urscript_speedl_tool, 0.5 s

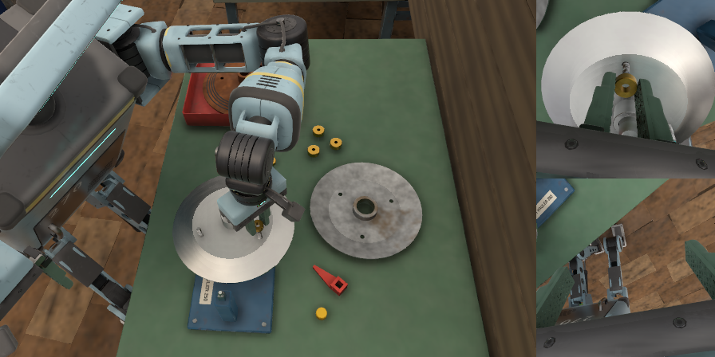R -329 527 143, 0 100 0, -49 0 -87, 110. L -61 711 367, 0 100 0, -77 0 -64, 21. Base. Camera 882, -5 84 55, 100 6 0

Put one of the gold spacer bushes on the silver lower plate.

speedl(in_tool([0.000, 0.000, 0.000, 0.00, 0.00, 0.00]), a=5) # right
rq_move(0) # right
speedl(in_tool([-0.001, 0.000, 0.032, 0.00, 0.00, 0.00]), a=5) # left
rq_move(255) # left
set_base([0.000, 0.000, 0.000])
